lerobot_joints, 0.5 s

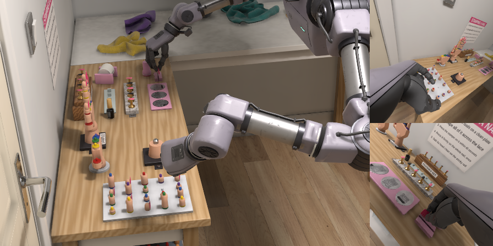R joints -18 69 96 79 -33 -16, 441 -558 51, 8 3 -100, 96 25 9, 0, tips 15 40 124, 21 51 125, 5 51 125, -12 43 56, -28 40 51. L joints 3 58 114 95 -68 23, 441 311 182, -29 -67 -69, -96 25 16, 23, tips 15 -20 125, 23 -73 125, 5 -43 74, -11 -40 66, -27 -38 59. Torso joints 489. Base. Camera 565 1565 949, -9 -88 -47, -99 13 -5
{"right_j1.pos": -18.3, "right_j2.pos": 69.0, "right_j3.pos": 95.8, "right_j4.pos": 79.2, "right_j5.pos": -32.6, "right_j6.pos": -16.1, "right_grip.pos": 0, "right_thumb_x.pos": 15.0, "right_thumb_y.pos": 39.8, "right_thumb_z.pos": 124.0, "right_index_x.pos": 20.8, "right_index_y.pos": 51.4, "right_index_z.pos": 125.0, "right_middle_x.pos": 5.0, "right_middle_y.pos": 50.6, "right_middle_z.pos": 124.8, "right_ring_x.pos": -11.8, "right_ring_y.pos": 43.3, "right_ring_z.pos": 55.9, "right_little_x.pos": -27.8, "right_little_y.pos": 40.3, "right_little_z.pos": 51.2, "left_j1.pos": 2.8, "left_j2.pos": 57.9, "left_j3.pos": 113.8, "left_j4.pos": 95.0, "left_j5.pos": -67.6, "left_j6.pos": 23.1, "left_grip.pos": 24, "left_thumb_x.pos": 15.0, "left_thumb_y.pos": -19.8, "left_thumb_z.pos": 124.6, "left_index_x.pos": 22.8, "left_index_y.pos": -73.1, "left_index_z.pos": 125.3, "left_middle_x.pos": 5.0, "left_middle_y.pos": -43.2, "left_middle_z.pos": 74.3, "left_ring_x.pos": -11.3, "left_ring_y.pos": -39.8, "left_ring_z.pos": 65.9, "left_little_x.pos": -27.1, "left_little_y.pos": -37.7, "left_little_z.pos": 59.4, "t1.pos": 488.6, "forward.pos": 0.0, "left.pos": 0.0, "turn_left.pos": 0.0}

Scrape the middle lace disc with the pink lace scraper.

{"right_j1.pos": -16.0, "right_j2.pos": 68.7, "right_j3.pos": 92.0, "right_j4.pos": 85.7, "right_j5.pos": -34.9, "right_j6.pos": -24.0, "right_grip.pos": 0, "right_thumb_x.pos": 19.0, "right_thumb_y.pos": 66.8, "right_thumb_z.pos": 112.0, "right_index_x.pos": 19.3, "right_index_y.pos": 33.1, "right_index_z.pos": 116.1, "right_middle_x.pos": 5.0, "right_middle_y.pos": 37.3, "right_middle_z.pos": 117.0, "right_ring_x.pos": -11.7, "right_ring_y.pos": 43.4, "right_ring_z.pos": 55.9, "right_little_x.pos": -27.6, "right_little_y.pos": 40.4, "right_little_z.pos": 51.2, "left_j1.pos": 2.8, "left_j2.pos": 57.9, "left_j3.pos": 113.8, "left_j4.pos": 95.0, "left_j5.pos": -67.7, "left_j6.pos": 23.1, "left_grip.pos": 25, "left_thumb_x.pos": 14.3, "left_thumb_y.pos": -19.6, "left_thumb_z.pos": 123.8, "left_index_x.pos": 22.8, "left_index_y.pos": -73.5, "left_index_z.pos": 125.3, "left_middle_x.pos": 5.0, "left_middle_y.pos": -43.2, "left_middle_z.pos": 74.4, "left_ring_x.pos": -11.3, "left_ring_y.pos": -39.8, "left_ring_z.pos": 66.0, "left_little_x.pos": -27.4, "left_little_y.pos": -37.6, "left_little_z.pos": 59.1, "t1.pos": 488.6, "forward.pos": 0.0, "left.pos": -0.1, "turn_left.pos": 0.0}
